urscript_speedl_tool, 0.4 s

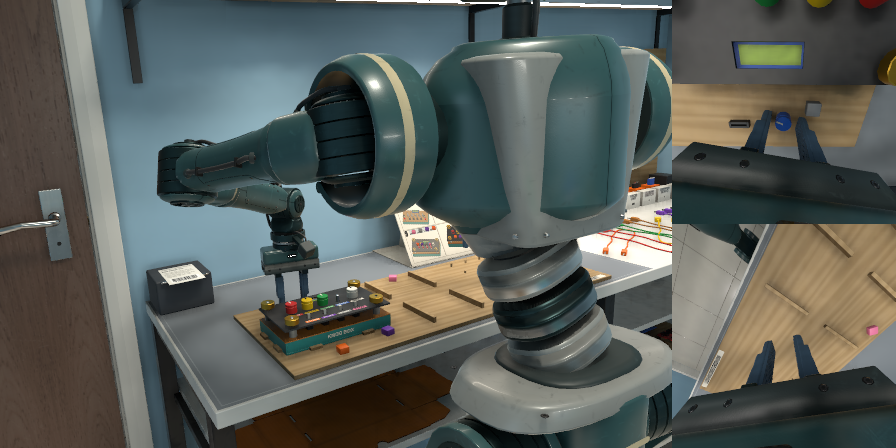R 270 324 1110, 0 100 0, -97 0 25, 27. L -112 421 1072, 0 100 0, -96 0 -28, 35. Base. Camera 448, -1 24 97, 100 6 0

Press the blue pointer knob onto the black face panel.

speedl(in_tool([0.000, 0.000, 0.000, 0.00, 0.00, 0.00]), a=5) # right
rq_move(192) # right
speedl(in_tool([0.000, 0.001, 0.001, 0.00, 0.00, 0.02]), a=5) # left
rq_move(255) # left
set_base([0.000, 0.000, 0.000])
